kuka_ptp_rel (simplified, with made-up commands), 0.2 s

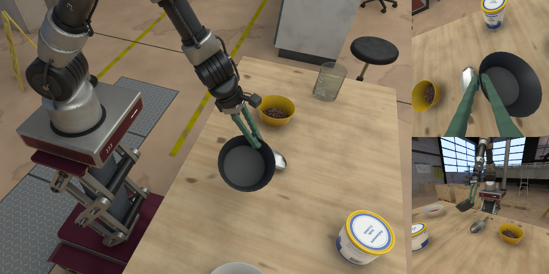R joints -10 26 -3 122 -121 0 -45, 590 67 182, 50 4 -86, -9 -99 -10, 2. Torso joints 324. Camera 623 -498 811, -21 63 -75, 95 32 0

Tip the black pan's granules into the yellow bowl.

PTP_REL {A1 1.64, A2 2.38, A3 2.72, A4 2.39, A5 -4.13, A6 10.21, A7 1.36}
GRIP(0.0)
